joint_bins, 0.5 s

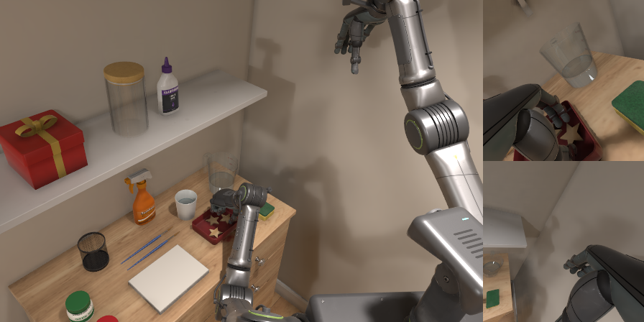R joints 124 12 31 14 -114 22, 710 -13 1511, 0 0 -100, 100 0 0, 114, tips 18 -13 147, 25 124 148, 5 125 149, -15 125 145, -33 123 122. L joints 38 6 99 -21 -103 36, 737 284 878, 7 5 -100, -79 -61 -9, 38, tips 18 -27 148, 28 -84 149, 7 -84 149, -12 -48 77, -26 -47 68. Torso joints 677. Camera -246 383 1885, 79 -11 -60, -8 -99 8

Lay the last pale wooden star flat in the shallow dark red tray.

128 128 129 128 128 128 255 128 128 128 128 128 128 128 128 128 128 128 128 128 128 128 141 126 147 117 107 116 87 128 128 128 128 128 128 128 128 128 128 128 130 128 128 130 128
